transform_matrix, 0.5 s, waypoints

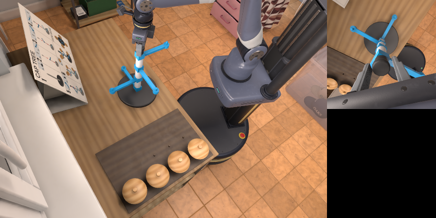R 567 1 304, 0 -1 -100, -36 -93 0, 46. Base. Camera 707 644 1005, -21 -45 -87, -97 20 13
matrix: 0.932 -0.361 0.002 0.567 -0.361 -0.932 -0.006 0.001 0.004 0.005 -1.000 0.304; gripper: 0.046
base: 0.000 0.000 0.000

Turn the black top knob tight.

matrix: 0.943 -0.332 0.001 0.567 -0.332 -0.943 -0.007 0.001 0.003 0.007 -1.000 0.303; gripper: 0.022
